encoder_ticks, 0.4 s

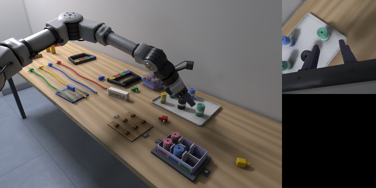R joints -5 104 103 98 110 45 -53, 717 -472 97, 39 -53 -75, -81 -59 0, 47. Torso joints 585. Base. Camera 67 -637 499, 74 44 -51, 52 -85 1
1989,3231,3215,3160,3302,2563,1446,47,585,0,0,2048

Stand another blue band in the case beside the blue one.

1985,3186,3214,2985,3193,2527,1655,47,585,0,0,2048
